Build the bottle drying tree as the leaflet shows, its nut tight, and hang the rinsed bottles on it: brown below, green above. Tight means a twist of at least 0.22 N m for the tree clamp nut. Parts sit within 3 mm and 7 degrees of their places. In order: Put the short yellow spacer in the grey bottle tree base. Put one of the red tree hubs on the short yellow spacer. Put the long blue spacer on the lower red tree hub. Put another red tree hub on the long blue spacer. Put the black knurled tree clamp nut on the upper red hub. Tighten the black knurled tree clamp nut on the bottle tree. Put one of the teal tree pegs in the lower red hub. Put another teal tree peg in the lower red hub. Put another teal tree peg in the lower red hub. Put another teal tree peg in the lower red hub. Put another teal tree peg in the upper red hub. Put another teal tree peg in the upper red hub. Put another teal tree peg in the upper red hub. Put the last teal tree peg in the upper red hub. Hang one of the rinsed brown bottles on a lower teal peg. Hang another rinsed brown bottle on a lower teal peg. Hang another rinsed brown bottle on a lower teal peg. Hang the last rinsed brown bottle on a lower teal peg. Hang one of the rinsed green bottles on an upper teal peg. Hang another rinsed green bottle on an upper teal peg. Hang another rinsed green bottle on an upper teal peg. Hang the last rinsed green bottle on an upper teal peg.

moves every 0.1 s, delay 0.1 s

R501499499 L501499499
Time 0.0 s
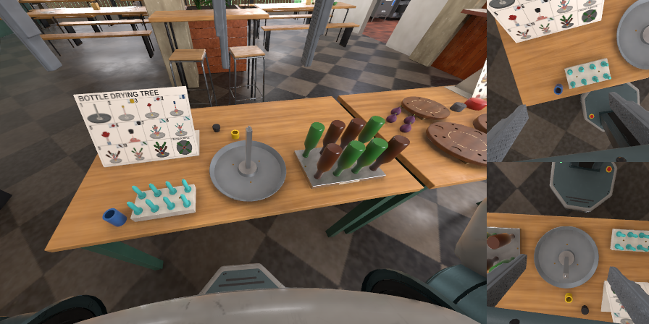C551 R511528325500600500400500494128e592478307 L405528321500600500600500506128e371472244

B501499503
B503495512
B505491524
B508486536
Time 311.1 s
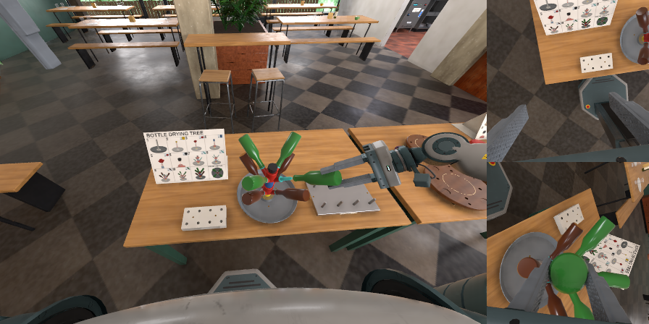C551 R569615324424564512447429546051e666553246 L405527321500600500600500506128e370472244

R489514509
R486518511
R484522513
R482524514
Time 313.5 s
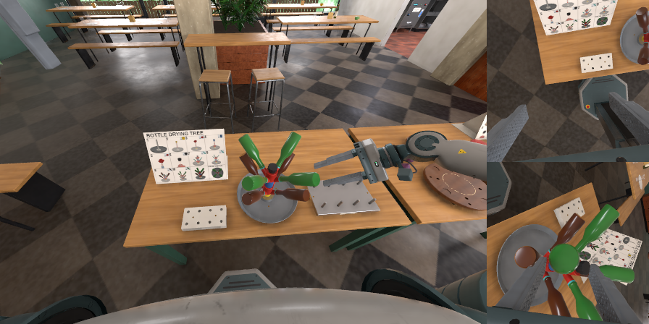C551 R570618331424564512447429546067e665555254 L405527321500600500600500507128e370472244

R526451494
R522458495
R516468496
R511478497
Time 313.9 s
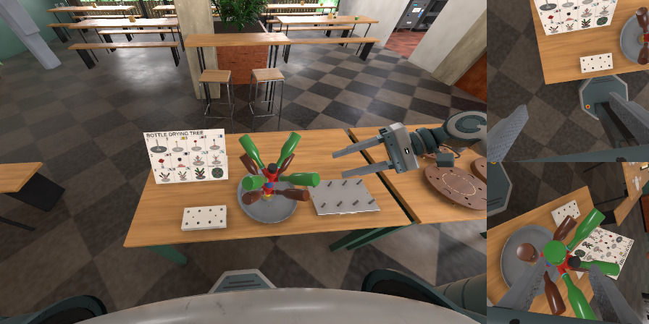C551 R579603330425564512447429546067e667552246 L405527321500600500600500507128e370472244

R505487498
R502494498
hold
hold
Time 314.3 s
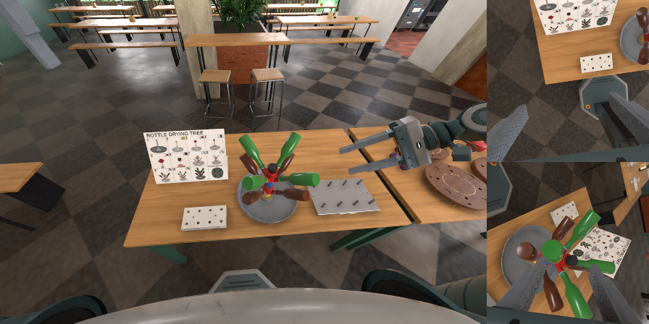C551 R581599329424564512447429546067e667551244 L405527321500600500600500507128e370472244

hold
hold
hold
hold
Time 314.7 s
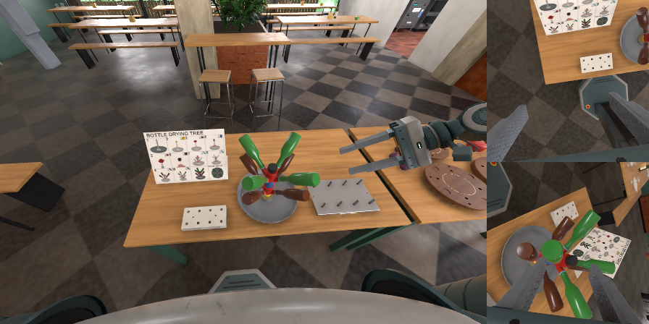C551 R581599329424564512447429546067e667551244 L405527321500600500600500507128e370472244

hold
hold
hold
hold
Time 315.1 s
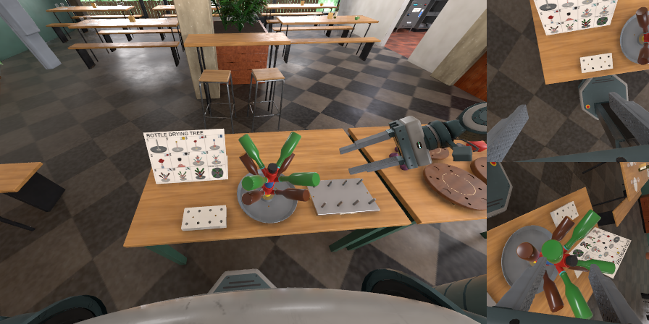C551 R581599329424564512447429546067e667551244 L405527321500600500600500506128e370472244

done
